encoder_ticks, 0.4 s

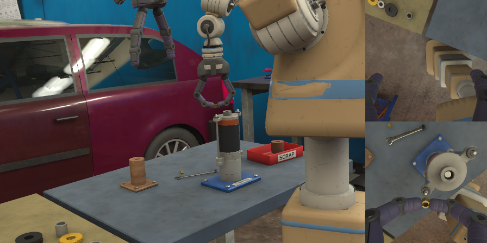R joints 120 20 -112 116 -68 20 -17, 340 -167 243, 0 0 -100, -93 -37 0, 7, tips 0 -13 130, 0 11 130. L joints 159 29 -122 115 -71 54 -101, 301 240 426, 0 0 -100, 0 -100 0, 126, tips 0 75 146, 0 -74 147. Torso joints 564. Base. Camera -159 1047 470, 44 -88 -19, -90 -43 -7
3409,2278,777,3365,1271,2272,1849,7,0,-13,130,0,11,130,3852,2373,656,3362,1242,2662,897,126,0,75,146,0,-74,147,564,0,0,2048

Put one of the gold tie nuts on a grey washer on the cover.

3409,2282,776,3368,1271,2271,1848,0,0,-10,128,0,6,128,3852,2373,656,3362,1242,2662,897,126,0,75,146,0,-74,147,564,0,0,2048
